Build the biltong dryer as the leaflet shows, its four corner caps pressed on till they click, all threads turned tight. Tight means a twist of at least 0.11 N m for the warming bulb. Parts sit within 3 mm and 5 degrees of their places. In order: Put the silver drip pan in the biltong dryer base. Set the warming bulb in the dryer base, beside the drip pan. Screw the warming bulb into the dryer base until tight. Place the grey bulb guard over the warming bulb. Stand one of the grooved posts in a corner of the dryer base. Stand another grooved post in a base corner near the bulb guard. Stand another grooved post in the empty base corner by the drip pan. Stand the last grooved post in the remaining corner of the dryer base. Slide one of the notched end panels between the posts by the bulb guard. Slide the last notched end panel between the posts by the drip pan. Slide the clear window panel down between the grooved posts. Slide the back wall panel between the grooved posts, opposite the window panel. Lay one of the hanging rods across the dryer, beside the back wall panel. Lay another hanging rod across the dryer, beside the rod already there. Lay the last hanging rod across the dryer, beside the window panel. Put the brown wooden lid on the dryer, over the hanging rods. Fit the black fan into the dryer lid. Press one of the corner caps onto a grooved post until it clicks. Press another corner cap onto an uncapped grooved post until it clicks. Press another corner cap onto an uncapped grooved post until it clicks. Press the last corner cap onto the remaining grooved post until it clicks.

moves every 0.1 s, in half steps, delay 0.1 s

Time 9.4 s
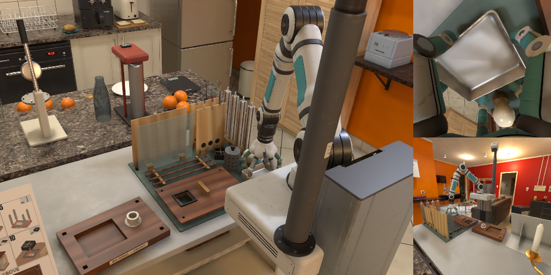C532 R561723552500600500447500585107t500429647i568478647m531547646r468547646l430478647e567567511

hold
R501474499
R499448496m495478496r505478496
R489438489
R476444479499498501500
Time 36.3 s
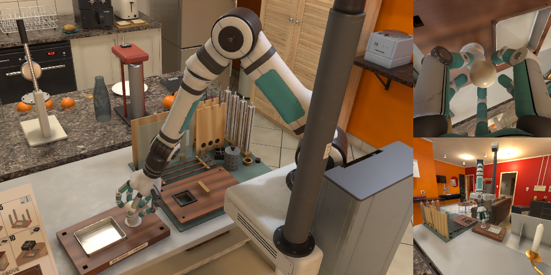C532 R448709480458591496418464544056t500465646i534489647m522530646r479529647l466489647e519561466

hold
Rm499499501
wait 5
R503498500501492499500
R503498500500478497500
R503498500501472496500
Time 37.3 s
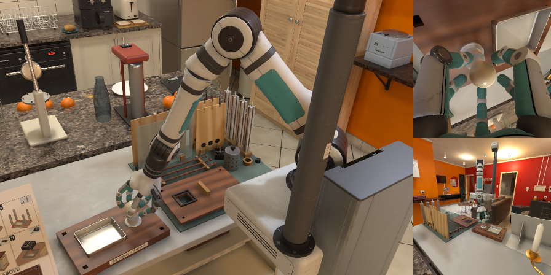C532 R448709480459591496416464542056t500464646i534489647m521529647r479529647l466489647e519561467

R501500501501464493500
R500498500503454492500
R501498501504450490500
R503498500506446492500
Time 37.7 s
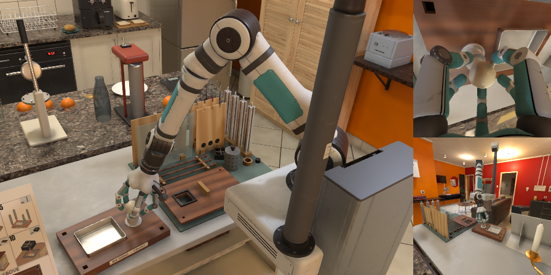C532 R448709480466593486407468517056t500464646i534489647m521529647r479529647l466489647e518563469

R501498499507430490500
R499498499511412489500
R497498500517402489500
R499498499518398490500
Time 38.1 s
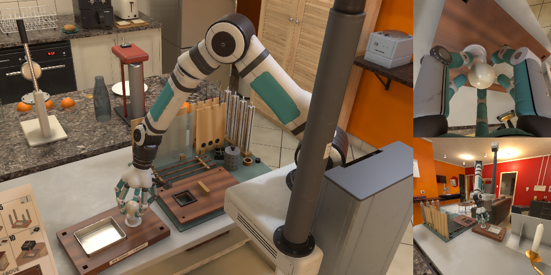C532 R448709480483596478409476466056t500464646i534489647m521529647r479529647l466489647e515566471

R500496497518398496500
R501498499518400499500
R503498497520400503500
R501498496518400507500
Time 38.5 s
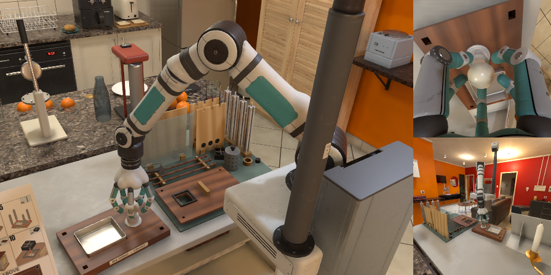C532 R448709480501599486458488410056t500464646i534489647m521529647r479529647l466489647e511569468

R501496496516398510500
R503498497513398510500
R503498500507398507500
R503498500503400503500
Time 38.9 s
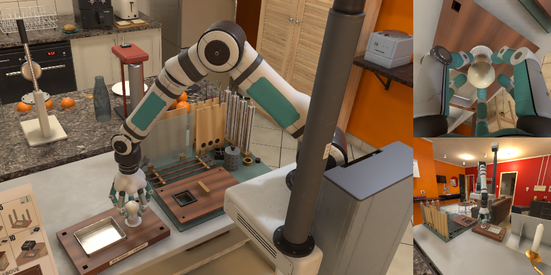C532 R447709480500600499533499406056t500464646i534489647m521529647r479529647l466489647e511568463

R503498500500414500500
R503498500500432500500i499500500m499499500r501500500l502501499
R503498500500460500500t500504500i495501500m497496500r503497500l506502499
Rm497495500r503496500
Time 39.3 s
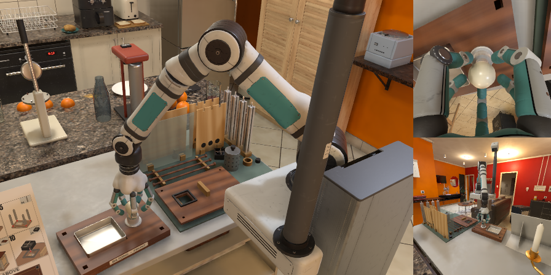C532 R447709480500600500583500445055t500464646i534489647m521529647r479529647l466489647e511568463

R503498497499498501500t500504500i495502500m497495500r503496500l505502500
Rt500504500i495502500m497495500r503496500l504502500
Rt500504500i495502500m496495500r503496500l504501500
Rt500504501i499500500m496495500r503496500l505501500
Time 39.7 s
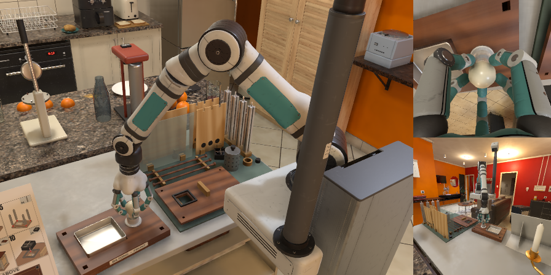C532 R447709480499600499587500450045t500469646i529491647m517524647r482525647l472491647e511567463

R503498500t500499500m499499499r503496500l500499500
R503498500t500503499i494502498m496495497r503496498l505501498
Rt500507496i488504495m493490494r506492495l510504495
Rt500509496i486505494m491488494r507491494l513505494
Rt500510496i486505494m491487493r507490494l514505494
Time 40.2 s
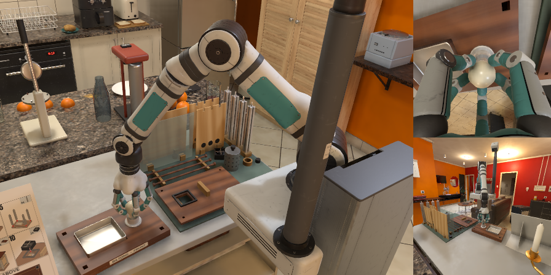C532 R447709480499600499587500450040t500471647i527491647m516522647r484522647l473491647e511567463

Rt500510496i485505493m490486492r508488493l515505493
Ri484505493r509488493
Rt500510496
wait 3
R503494500
hold
hold
R503494500500520500500
R503496500500542500500
R503496500500568500500
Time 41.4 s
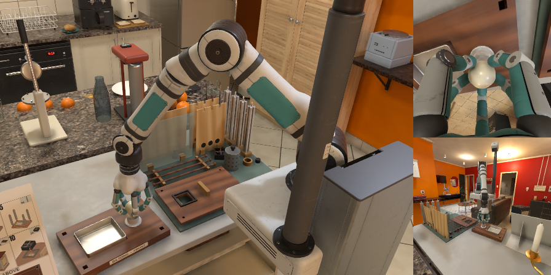C532 R447709480499600499581500442039t500472646i527491647m516522647r484522646l474492646e511567463

R503496500501590499500
R503496500501602499500
R503496500500604500500
R503496500500604500500l516504493
